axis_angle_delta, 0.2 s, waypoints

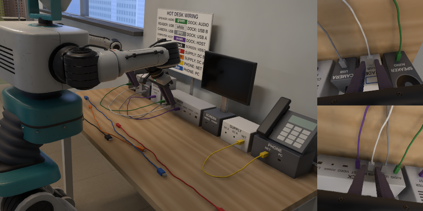R 654 -38 827, 51 -11 -86, 21 98 0, 26. L 721 296 827, 51 -8 -85, 16 99 0, 26. Base. Camera -362 -906 1284, 69 64 -34, 70 -71 6

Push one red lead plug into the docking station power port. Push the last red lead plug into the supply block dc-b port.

right position: -1.7 -1.9 2.7; rotation: 0.00 0.00 -1.00 4.5; gripper: 2.2
left position: -2.3 -1.2 2.9; rotation: 0.00 0.00 1.00 9.0; gripper: 2.2
base: 0.0 0.0 0.0
